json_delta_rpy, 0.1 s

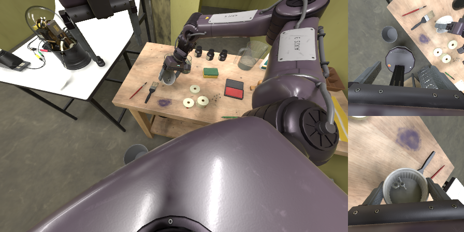R 554 -264 86, 11 46 -88, 4 88 47, 88. L 439 -64 393, 0 0 -100, 0 -100 0, 110. Camera 111 -36 577, 39 -24 -89, -52 -85 0

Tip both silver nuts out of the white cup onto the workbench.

{"right": {"position": {"x": 2.7, "y": -2.5, "z": -1.9}, "rotation": {"roll": -0.5, "pitch": -3.0, "yaw": 2.5}, "grip": 0.71}}
